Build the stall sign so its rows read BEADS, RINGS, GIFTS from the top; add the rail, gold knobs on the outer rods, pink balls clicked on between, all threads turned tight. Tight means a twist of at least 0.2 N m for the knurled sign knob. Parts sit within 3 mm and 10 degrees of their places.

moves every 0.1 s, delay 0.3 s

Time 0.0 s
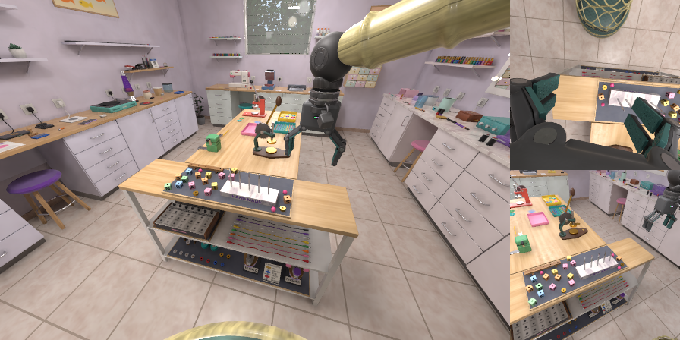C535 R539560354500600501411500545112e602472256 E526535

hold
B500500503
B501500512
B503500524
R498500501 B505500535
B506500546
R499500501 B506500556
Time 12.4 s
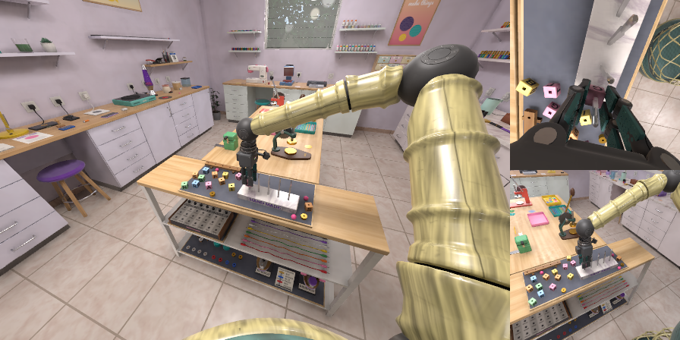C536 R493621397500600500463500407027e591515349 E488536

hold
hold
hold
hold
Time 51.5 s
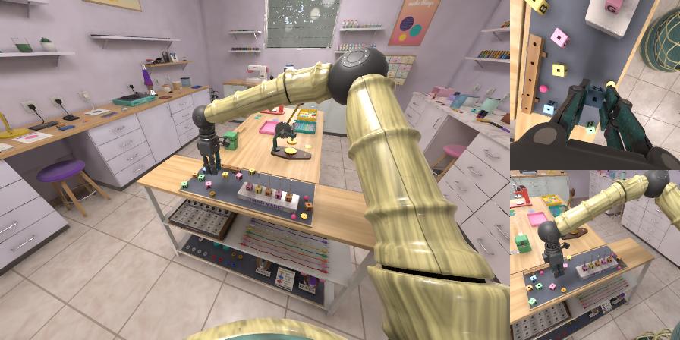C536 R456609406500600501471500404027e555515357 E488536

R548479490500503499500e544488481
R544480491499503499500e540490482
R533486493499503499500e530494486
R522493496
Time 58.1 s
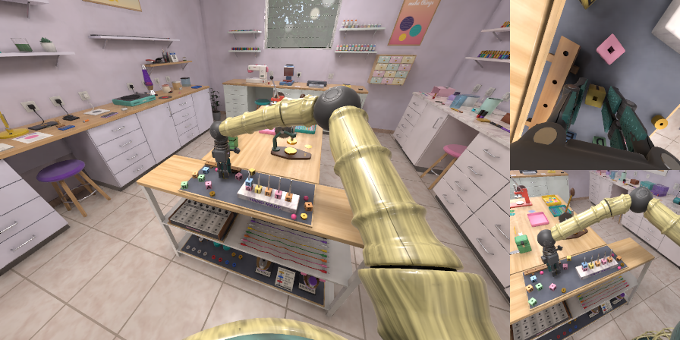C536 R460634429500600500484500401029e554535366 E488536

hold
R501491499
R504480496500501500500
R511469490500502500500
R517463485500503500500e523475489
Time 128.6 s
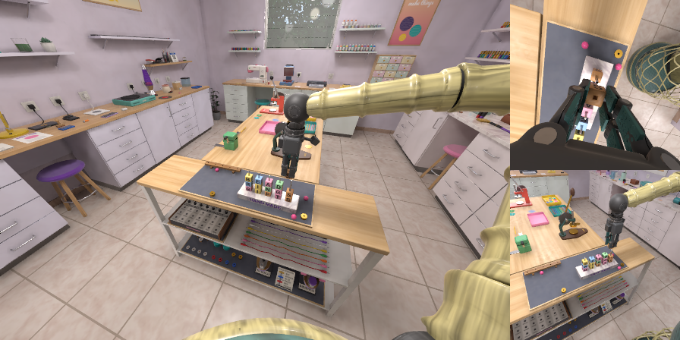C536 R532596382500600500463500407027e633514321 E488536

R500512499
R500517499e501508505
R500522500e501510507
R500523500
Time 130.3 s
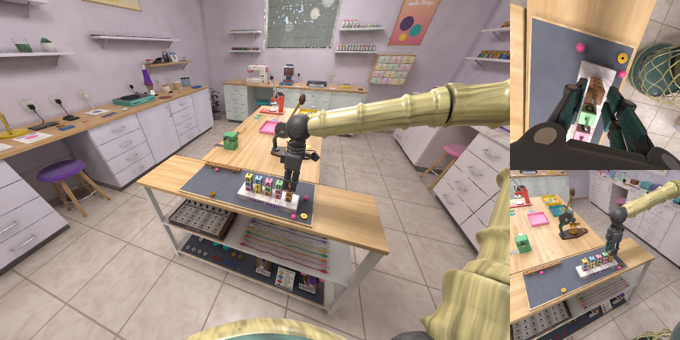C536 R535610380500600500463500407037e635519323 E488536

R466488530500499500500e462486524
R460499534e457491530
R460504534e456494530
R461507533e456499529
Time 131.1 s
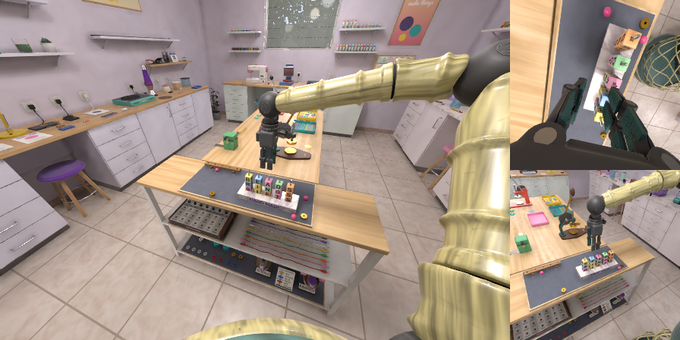C536 R511599401500600499464499407040e611511337 E488536

R462514533e457512523
R462514533e457514522
R462514532501499501500e457516521
R462516532e456519520
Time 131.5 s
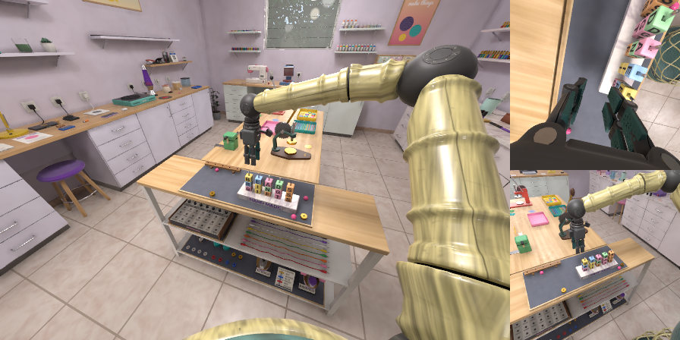C536 R495604416501600499465500406039e592514349 E488536

R463518533e455522519
R463519533e455524517
R464520531e455525515
R466522529501499500500e456527513
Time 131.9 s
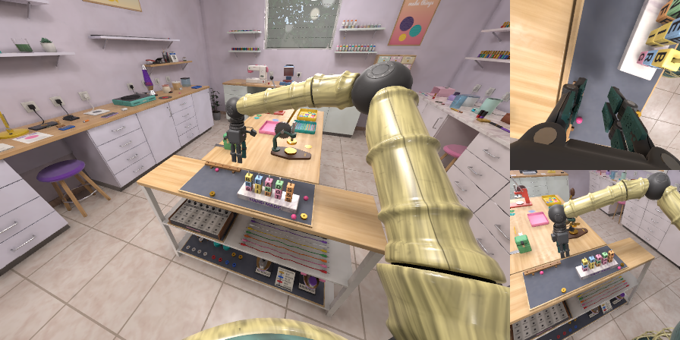C536 R480609428500600499466499406039e573521358 E488536

R471523525e462526510
R480521518e473522507
R490516511
R496509505
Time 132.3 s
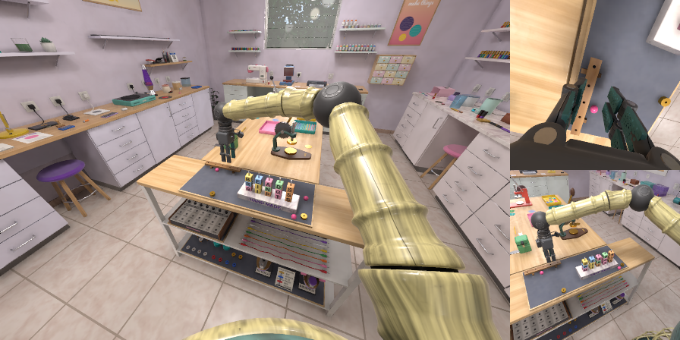C536 R464618443500600499466499406040e553532365 E488536

R499504501
hold
hold
hold
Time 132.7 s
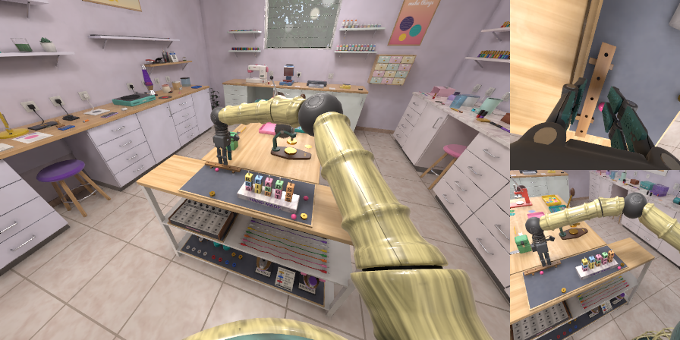C536 R459624447500600500466500406040e544539367 E488536

R500509500
R500518500
R500522500
R500519499
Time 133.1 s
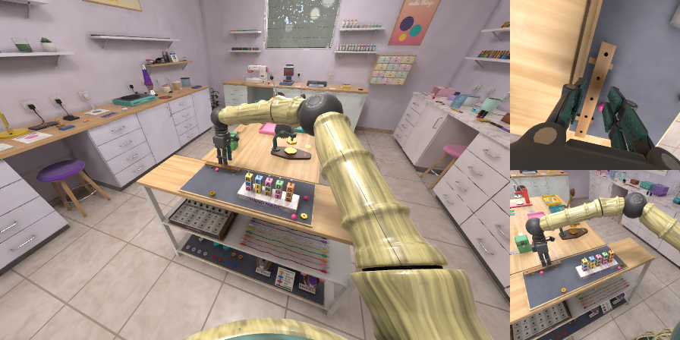C536 R459625447500600500466500406040e544539367 E488536

R500512499
R500506500
R500502500
hold
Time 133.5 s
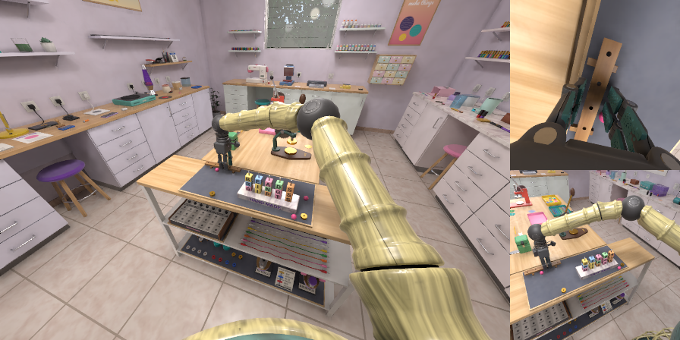C536 R459634447500600500466500406040e544543368 E488536

R500500500500500500461
hold
hold
hold
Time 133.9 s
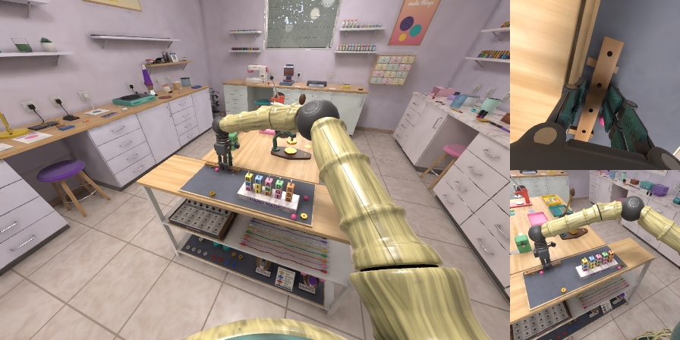C536 R459635447500600500466500406040e543544369 E488536

hold
hold
R505491495
R512481489e520484496
R522473481e533476493
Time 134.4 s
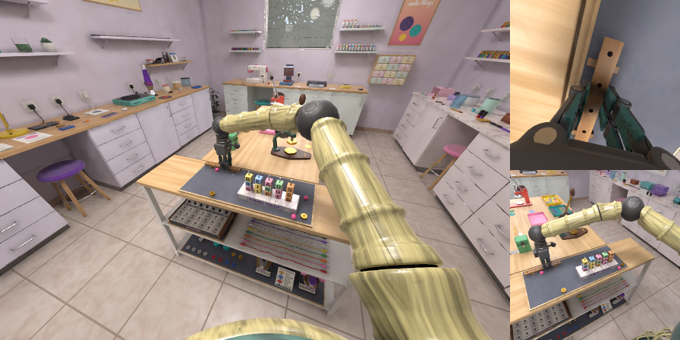C536 R459635447500600500466500406025e543544369 E488536

R530472474e542472490
R535471470499501500500
R537471467
R538472467
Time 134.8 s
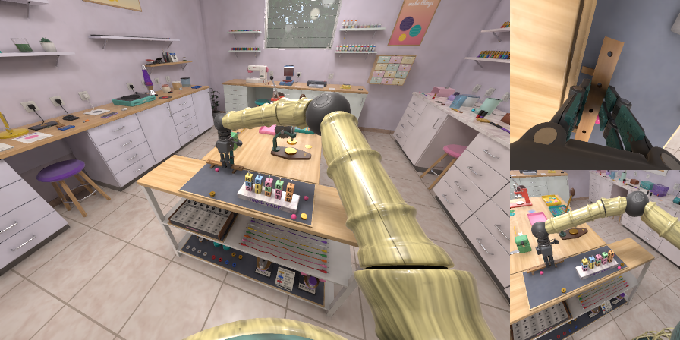C536 R464628443500600501466501406025e551537367 E488536

R538474467e546476480
R538474467499501500500e547479479
R538475467e546481477
R539475466e546483475
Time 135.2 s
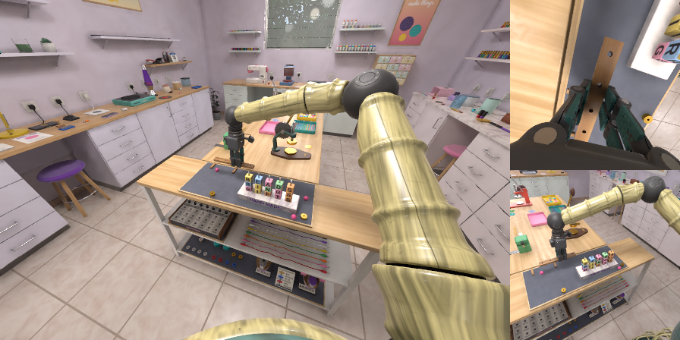C536 R480616429500600501466501406025e571524360 E488536

R540477465499501499500e545485473
R540479466e544487472
R540480465e545490471
R539483466e543494471
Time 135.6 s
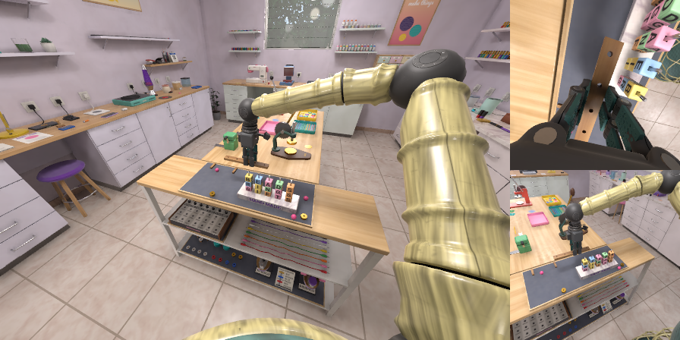C536 R496606415499600501465500406025e592515349 E488536

R537488468e540498472
R528497476499501499500e530502480
R517504485
R507507494
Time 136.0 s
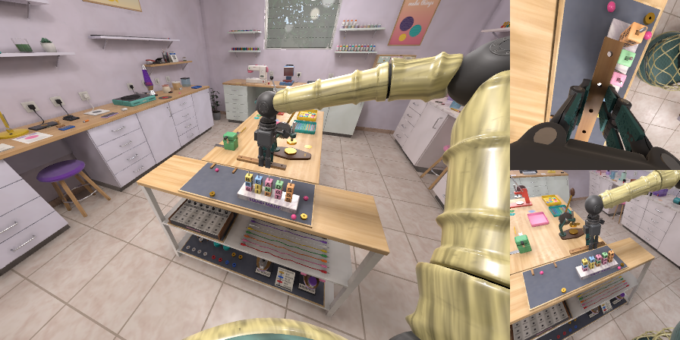C536 R513598400500600501464500407025e611511337 E488536

R502506498
R500504500
hold
R500501500
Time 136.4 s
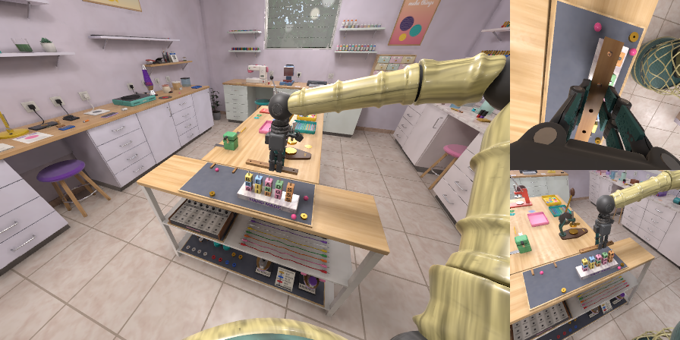C536 R522598392500600500463500407025e620511331 E488536

hold
hold
R499500500
hold
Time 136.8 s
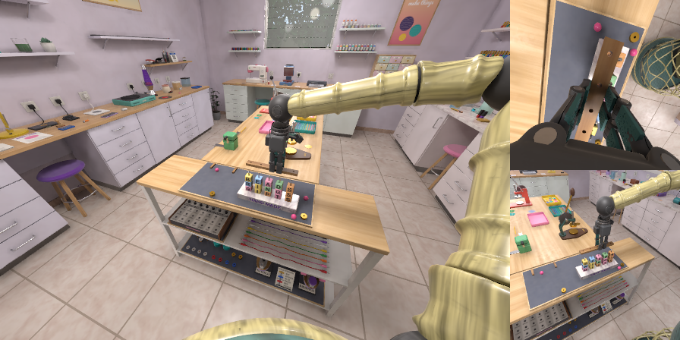C536 R522599392500600500463500407025e620512331 E488536

hold
R497501492
R494503485
R493504486
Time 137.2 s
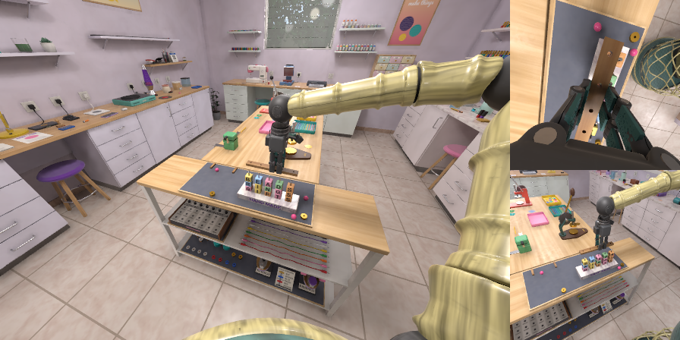C536 R522599392500600500463500407025e620512331 E488536

R495505491
R497506495
R499507498
R499506500
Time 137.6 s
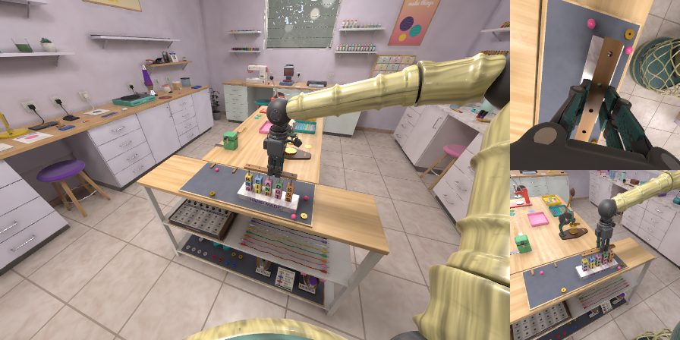C536 R520601388500600500463500407025e620511331 E488536

R500507500
R500510500e502506504
R499514500500501500500
R499511500
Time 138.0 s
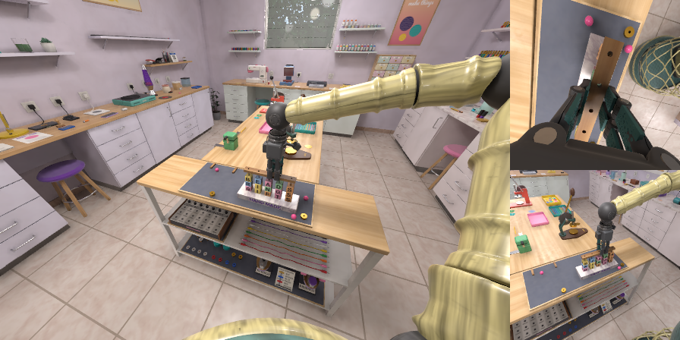C536 R519604387500600500463500407025e619511331 E488536

R500506499500500500511
hold
hold
hold
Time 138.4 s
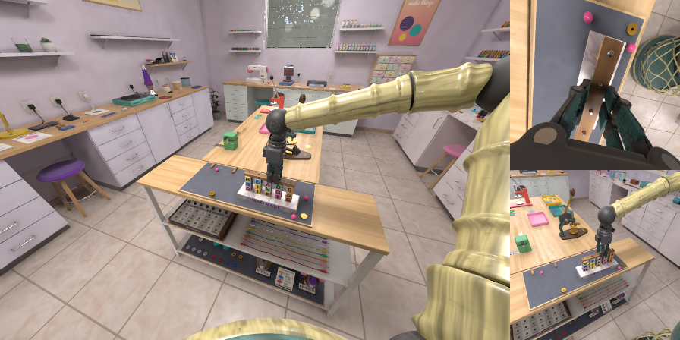C536 R519609387500600500463500407025e619513333 E488536

hold
R499500500
hold
hold
hold
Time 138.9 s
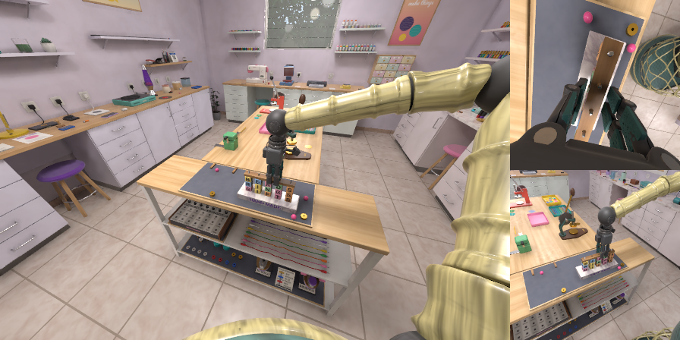C536 R519609387500600500463500407037e619513333 E488536

R500488500
R502476498
R512469488501498500500e518496482
R525470478500496500500
R536479470500495500500
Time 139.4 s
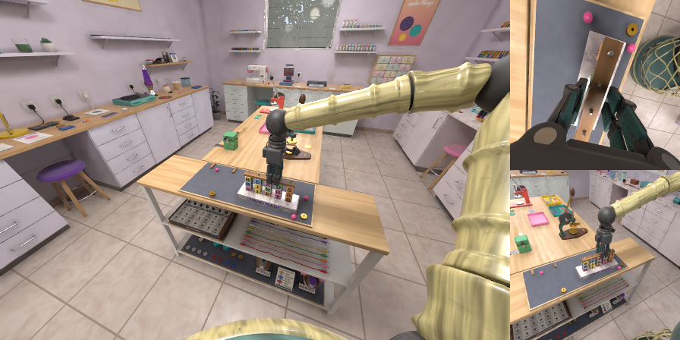C536 R519608387500600500463500407037e619513332 E488536

R540491467500495500500
R539506466499496500500e545524469
R538520467499496500500e541531474
R531535474499496499500e533532483
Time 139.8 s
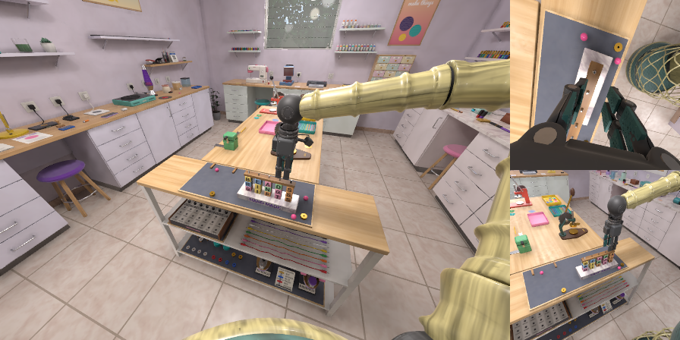C536 R529596379500600500467500405037e631512322 E488536

R523545480499497499500
R513550488
R507549493500499500500
R503538496500499500500e502515507
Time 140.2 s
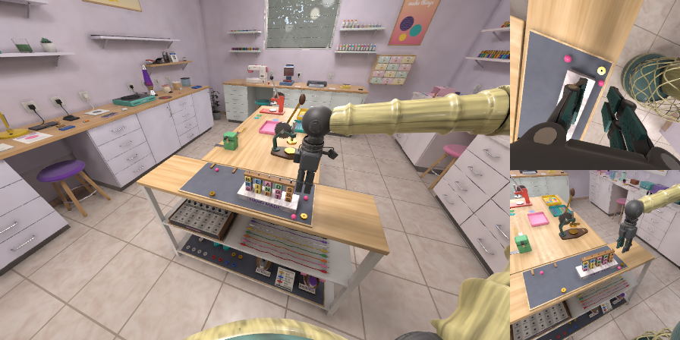C536 R544603365499600500473500404037e649524310 E488536

R501526498
R500513499
R500504499
R500500500
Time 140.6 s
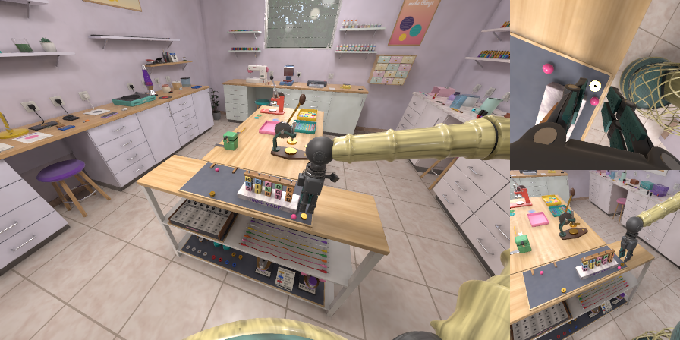C536 R549623362500600500475500403037e653532311 E488536

hold
R499500500
hold
hold
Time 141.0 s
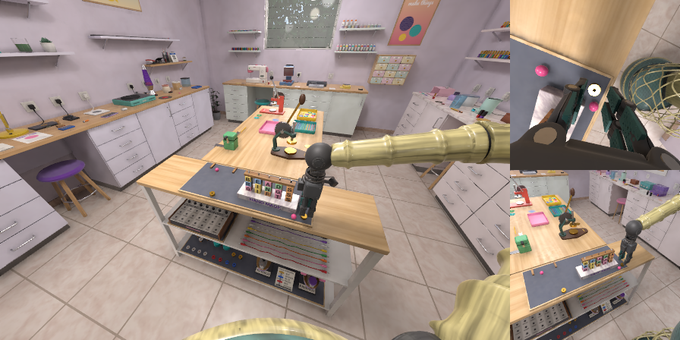C536 R549627362500600500475500403037e652534312 E488536

hold
R500509500
R500517500
R500520500
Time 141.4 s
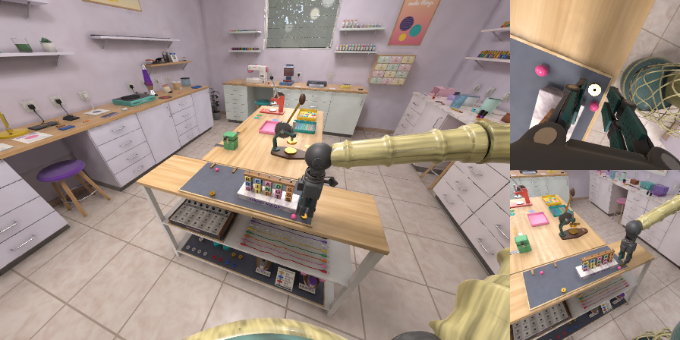C536 R549627361500600500475500403037e652534312 E488536

R499518499
R499512499e499506505
R499507500
R500503500
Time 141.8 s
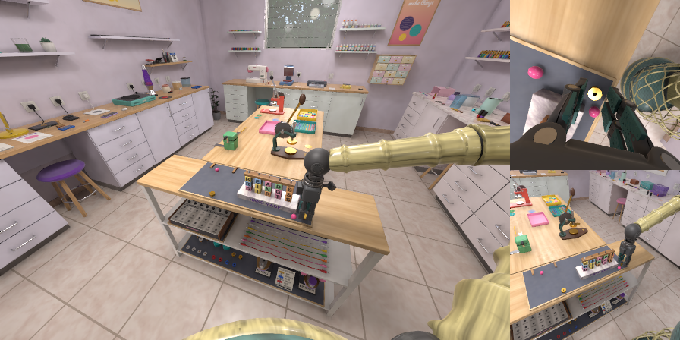C536 R549633362500600500475500403037e651535314 E488536

hold
hold
R499499500500500500464
hold
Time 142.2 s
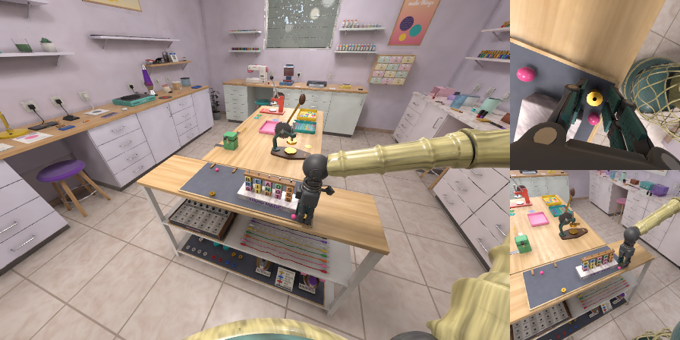C536 R549637361500600500475500403037e651536316 E488536

hold
hold
hold
hold
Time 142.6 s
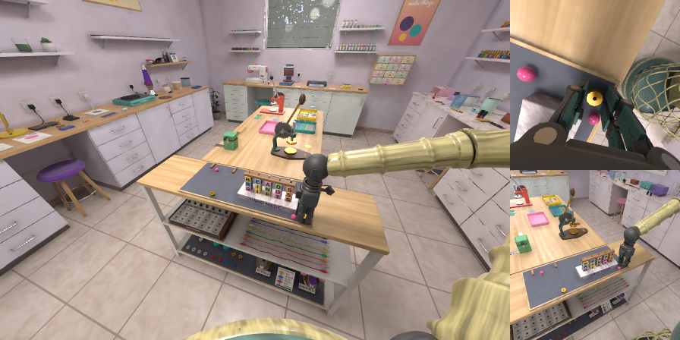C536 R549637361500600500475500403023e651536316 E488536

R500490500500498500500
R500478500500497500500
R499464500500496500500
R499455500500494499500e504490488
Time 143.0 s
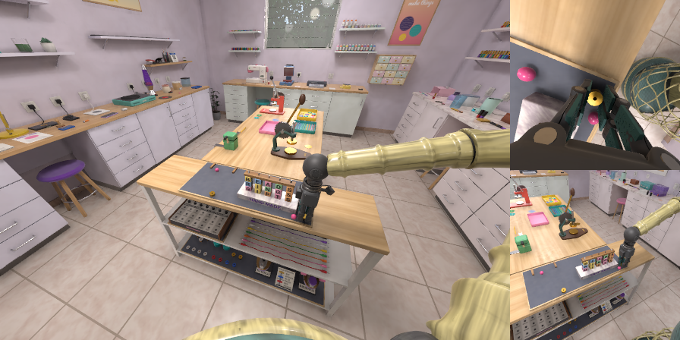C536 R549636361500600500476500403023e651536316 E488536

R499450501500492499500
R498448501500490500500
R497447502500487500500e499486490
R497447503499485499500e499487493
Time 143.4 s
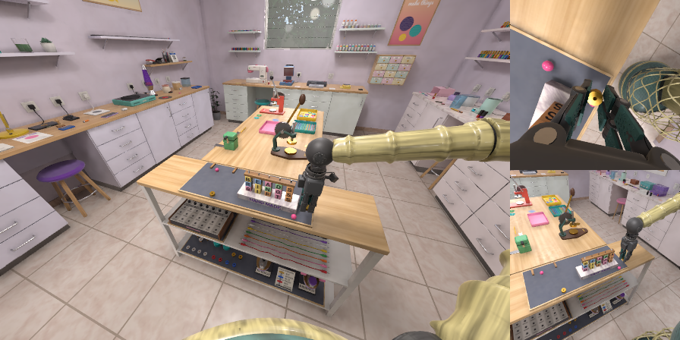C536 R549623362500600500482500402022e653533311 E488536

R496448505499481499500
R494450506500476500500
R492455508500468500500
R491463511500462500500e489491508
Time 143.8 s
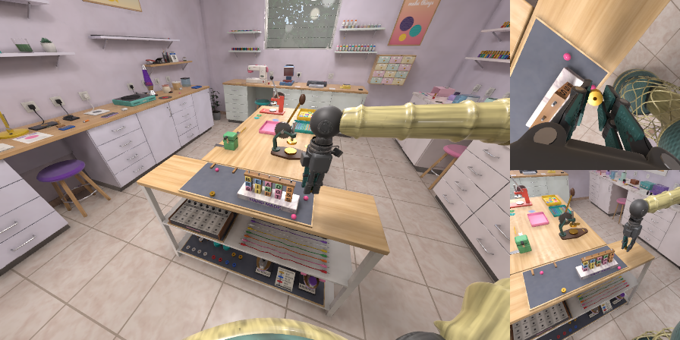C536 R548597363500600500503500400022e653528306 E488536

R489479513500459500500e490497513
R489494513500457500500e490501515
R489507513500457500500e491505517
R489515513500457500500e492509518
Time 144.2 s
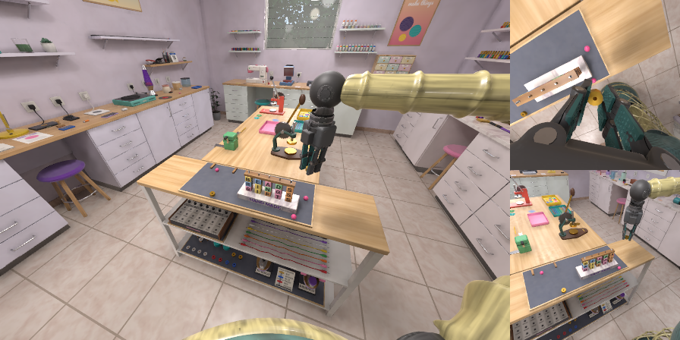C536 R545579367500600500551500414022e650522307 E488536

R489523512500457500500e494512518
R490528511500457501500
R491530510500459501500
R493527508500464501500
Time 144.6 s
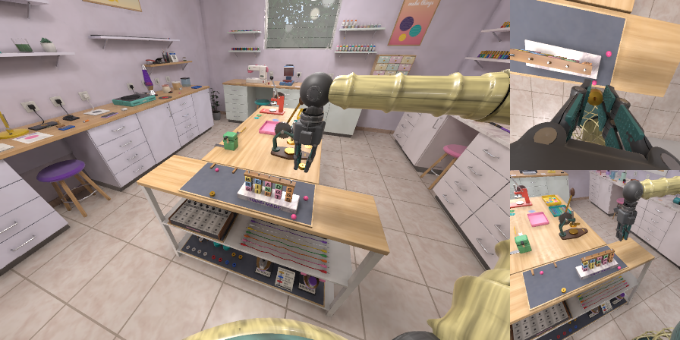C536 R540583372500600500592500462022e646523314 E488536

R495519505500471500500
R497511502501481500500
R499506500501490500500
R500504500e502506502
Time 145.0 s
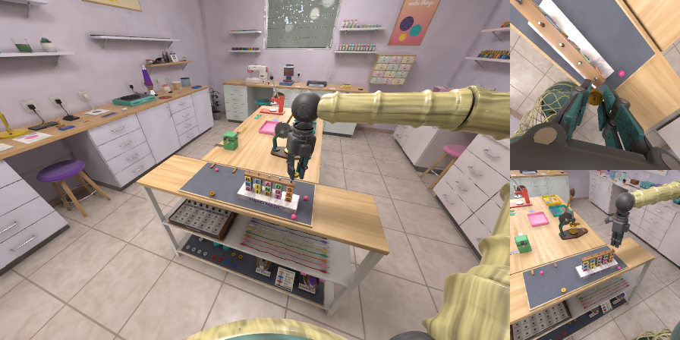C536 R537595376500600499598500519022e643529321 E488536

R500503500
R500503500
R499502499
hold
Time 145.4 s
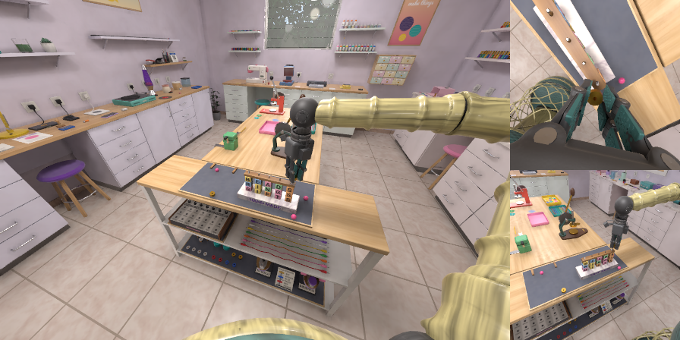C536 R536598377500600500595500532022e643531323 E488536

hold
hold
R498502506
R497504510
R497506508
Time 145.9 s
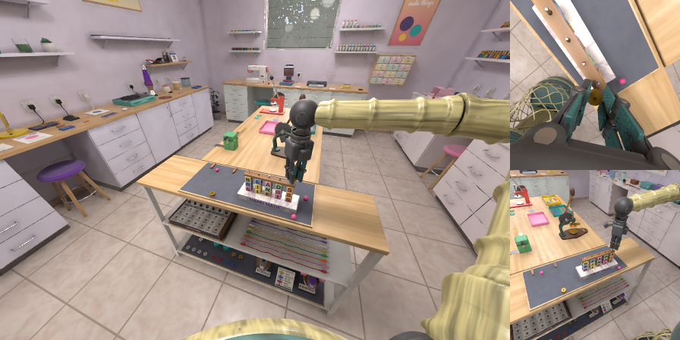C536 R536599377500600500595500531022e643531323 E488536

R499506504
R500506501
R499506500
R499507500
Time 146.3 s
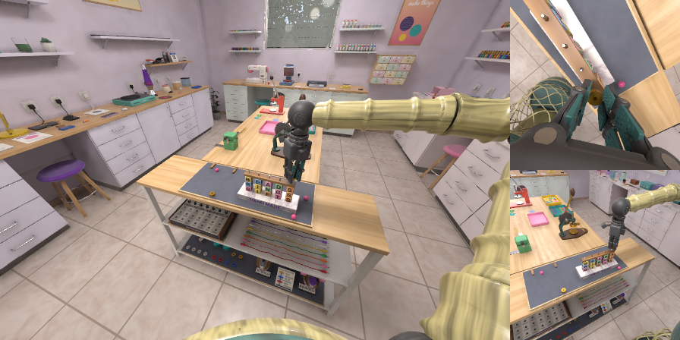C536 R536601380500600500595500531022e641531325 E488536

R500507499
R500504499
hold
hold
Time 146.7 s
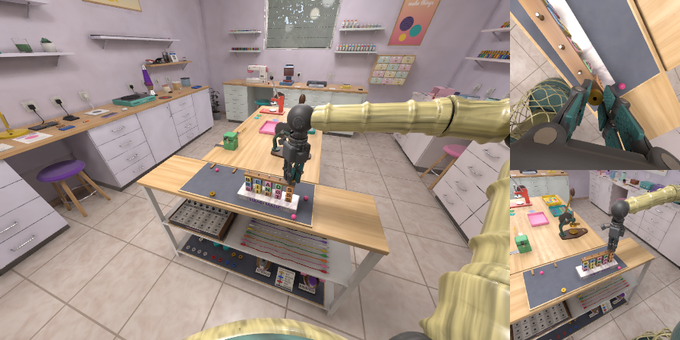C536 R535604380500600500595500531022e641532325 E488536

R499502499499512500500
R499502499500525500500e499498499
R499502499500537500500
R500502499500547500500
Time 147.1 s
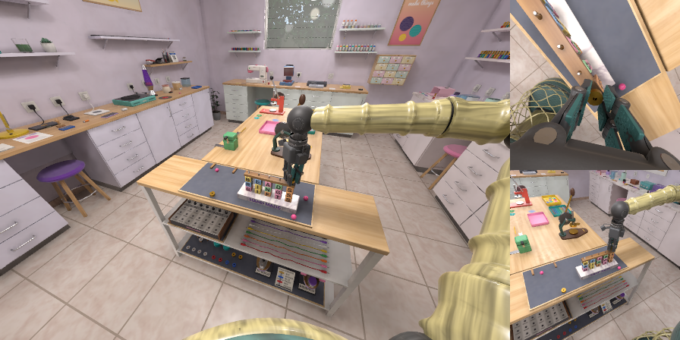C536 R536604380500600500596500529022e641532325 E488536

R499502499500552500500e497491498
R499502499500553500500
R499502499500553500500
R499502499500552500500e496490497
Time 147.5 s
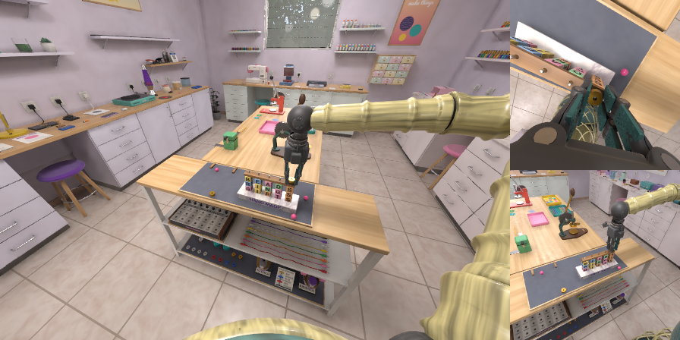C536 R536604380500600500596500471022e640529324 E488536

R499502499500552500500
R499502499500553500500e495488497
R499502499500552500500
R499502499500552500500e494486496
